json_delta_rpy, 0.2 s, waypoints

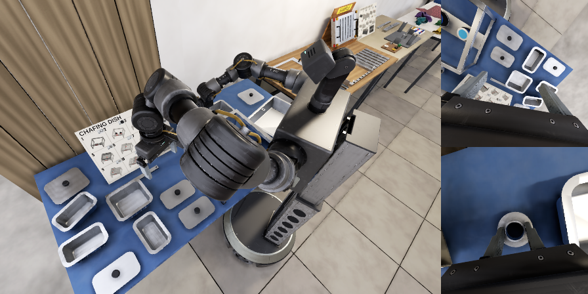R 640 -113 43, 30 -10 -95, -33 -95 0, 42. L 402 422 431, 0 0 -100, 0 100 0, 110. Base. Camera 82 664 987, 27 -56 -78, -85 -51 7

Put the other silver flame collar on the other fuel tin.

{"right": {"position": {"x": -1.0, "y": 0.8, "z": 53.1}, "rotation": {"roll": -0.3, "pitch": 0.3, "yaw": 0.3}, "grip": 0.24}, "left": {"position": {"x": -0.6, "y": 0.1, "z": 0.3}}}
